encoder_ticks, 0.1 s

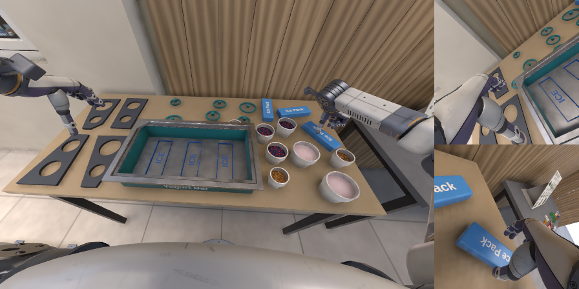R joints 83 51 -91 75 50 -89 85, 629 -461 62, -15 -9 -98, 50 -87 0, 70, tips 15 5 125, 24 89 125, 6 89 125, -10 40 66, -21 39 60. L joints 16 80 19 128 81 -94 34, 416 384 271, 0 0 -100, -100 0 0, 96, tips 15 12 123, 21 -106 124, 4 -106 125, -13 -107 122, -28 -104 102. Torso joints 610. Base. Camera 125 5 535, 62 4 -78, 6 -100 0
2989,2627,1011,2906,2613,1035,3010,70,15,5,125,24,89,125,6,89,125,-10,40,66,-21,39,60,2227,2958,2267,3502,2973,979,2435,96,15,12,123,21,-106,124,4,-106,125,-13,-107,122,-28,-104,102,610,0,0,2048

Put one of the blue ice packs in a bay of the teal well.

2985,2626,1011,2906,2610,1039,3012,70,15,5,125,24,89,125,6,90,125,-10,40,66,-21,39,60,2228,2958,2267,3502,2973,979,2435,96,15,12,123,21,-106,124,4,-106,125,-13,-107,122,-28,-104,102,610,0,0,2048
